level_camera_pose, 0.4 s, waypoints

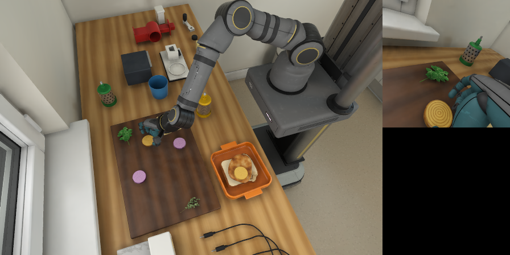R -157 771 434, -24 94 -24, -70 0 72, 34, tips 13 7 93, 13 72 93, 5 37 62. Base. Camera 800, 0 85 53, 100 0 0
R461693359476594476430500572034t500500500i500500500m500500500 B500500500

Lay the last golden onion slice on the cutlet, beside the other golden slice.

R460697358476594476430500572034i500499500
